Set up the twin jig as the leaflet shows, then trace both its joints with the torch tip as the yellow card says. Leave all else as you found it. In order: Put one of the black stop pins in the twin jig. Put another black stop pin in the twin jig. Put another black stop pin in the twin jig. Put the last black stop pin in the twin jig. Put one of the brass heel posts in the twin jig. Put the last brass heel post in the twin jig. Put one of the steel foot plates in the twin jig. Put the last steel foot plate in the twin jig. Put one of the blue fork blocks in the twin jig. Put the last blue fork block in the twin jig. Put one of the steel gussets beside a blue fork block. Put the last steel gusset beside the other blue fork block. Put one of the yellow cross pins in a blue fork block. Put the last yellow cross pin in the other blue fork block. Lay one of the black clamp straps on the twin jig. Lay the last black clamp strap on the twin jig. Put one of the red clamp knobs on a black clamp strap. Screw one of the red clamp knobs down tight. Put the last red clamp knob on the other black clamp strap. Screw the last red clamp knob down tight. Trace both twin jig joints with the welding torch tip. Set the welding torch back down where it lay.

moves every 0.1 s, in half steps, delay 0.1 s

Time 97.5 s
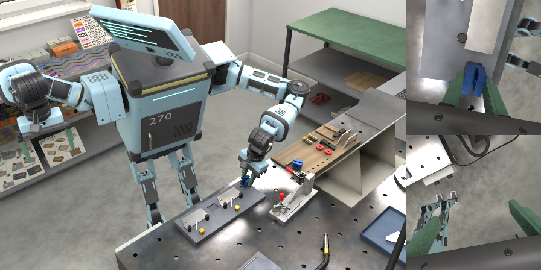C536 R387676473500600500412500453110e342643533 L539766538482598503437486577030e591705600

L498514501
L500510500
L503506498
L506502498499500496500
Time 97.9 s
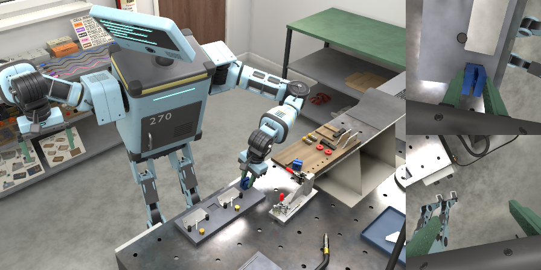C536 R387676473500600500412500453110e342643533 L539769538482598503437486577030e591706600

L503502501496500486500
L500502500494500477500
L500504500496500476500
L500506500496500479500
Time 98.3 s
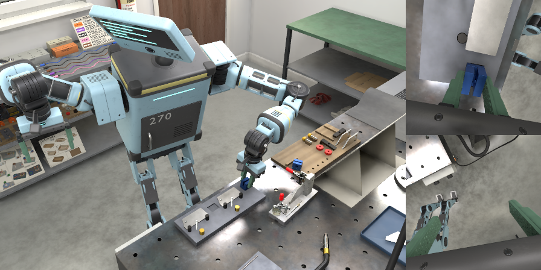C536 R387676474500600500412500453110e342643533 L539770538491600501436493577030e591706598

L498508501
L498506501
hold
L500502500
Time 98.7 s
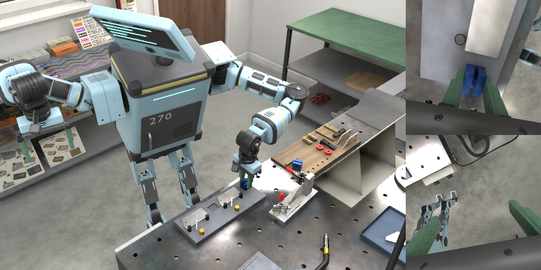C536 R387676473500600500412500453110e342643533 L538771538500600499436501577030e589706595

hold
hold
L500502500500500500510
hold
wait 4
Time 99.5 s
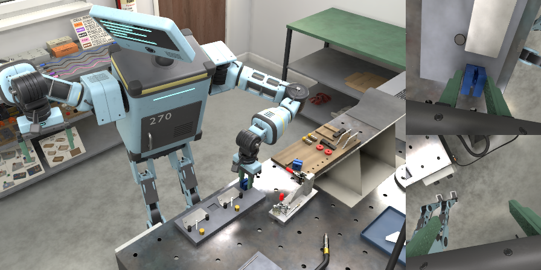C536 R387676473500600500412500453110e342643533 L538771538500600500436500577040e589706595

L500498500
L498482501
L501464502500502500500
L516448506500508500500
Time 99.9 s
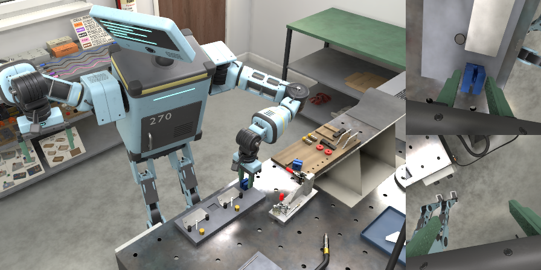C536 R387676473500600500412500453110e342643533 L538769538500600499436501577040e589705595

L532442515500518500500
L557450527500532500500e524460554
L575462536500542500504
L584466540500548500500
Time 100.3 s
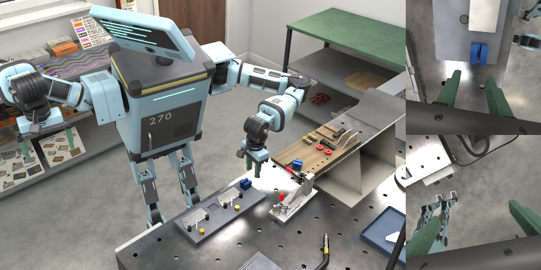C536 R387676473500600500412500453110e342643533 L548757542500600499451501587041e593699602

L584468540502550499500
L584470540502550499500
L584476540500550500500
L587486540500550500500
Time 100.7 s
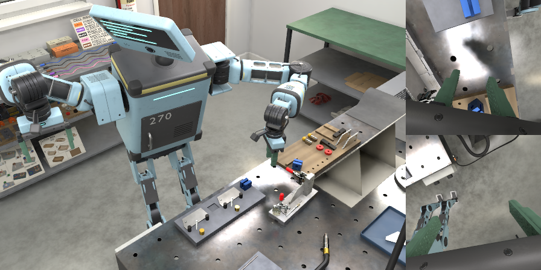C536 R387676473500600500412500453110e342642533 L566751552500600499486501599044e597694620

L590496541500548500500
L584512540500548500500
L581528538499548498500
L571538534501542497500
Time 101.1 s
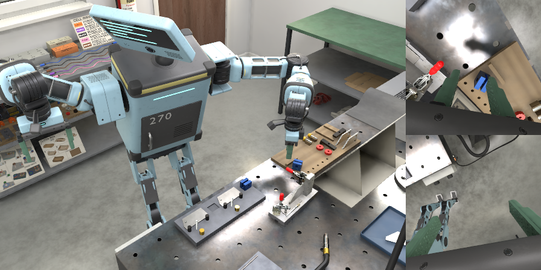C536 R387676474500600500412500453110e342642533 L585751561500600499523501597044e597692636

L557542527502534499500
L533540514500520500500
L512532504
L503518501
